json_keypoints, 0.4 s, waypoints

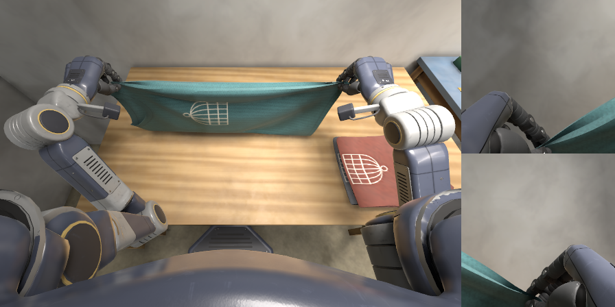R 504 -306 1088, 64 0 -77, 77 0 64, 0, tips 15 36 125, 21 52 126, 2 50 126, -12 47 122, -27 49 109. L 503 311 1089, 63 0 -77, -77 -1 -63, 1, tips 16 -35 125, 21 -51 126, 9 -51 127, -12 -47 122, -28 -49 109. Base. Head 0 62. Camera 97 -1 1434, 47 0 -88, 0 -100 0
{"right": {"points": [427.3, -306.2, 1180.1, 496.0, -306.0, 1081.2, 511.4, -306.0, 1093.9], "thumb": [15.5, 35.8, 124.7], "index": [21.0, 51.8, 126.1], "middle": [2.4, 49.7, 126.1], "ring": [-12.4, 46.8, 122.0], "little": [-27.2, 49.1, 109.4]}, "left": {"points": [427.5, 310.6, 1182.3, 495.1, 310.6, 1082.5, 511.7, 310.7, 1096.1], "thumb": [15.8, -34.6, 124.8], "index": [21.0, -50.8, 125.8], "middle": [8.8, -51.3, 126.8], "ring": [-12.3, -47.3, 121.9], "little": [-28.0, -49.1, 109.5]}, "base": [0.0, 0.0, 0.000], "head": [-0.001, 1.080]}

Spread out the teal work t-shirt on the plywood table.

{"right": {"points": [394.3, -306.8, 1147.1, 461.6, -306.6, 1047.3, 477.2, -306.6, 1059.8], "thumb": [19.7, 72.9, 106.4], "index": [18.6, 29.0, 115.2], "middle": [5.2, 38.0, 119.3], "ring": [-12.4, 46.7, 122.0], "little": [-27.1, 49.1, 109.4]}, "left": {"points": [392.9, 310.4, 1149.4, 460.1, 310.4, 1049.4, 475.7, 310.5, 1061.9], "thumb": [20.0, -71.8, 106.8], "index": [18.8, -28.8, 115.5], "middle": [5.4, -38.3, 119.5], "ring": [-12.3, -47.5, 121.9], "little": [-27.9, -49.1, 109.4]}, "base": [-0.1, 0.0, 0.000]}
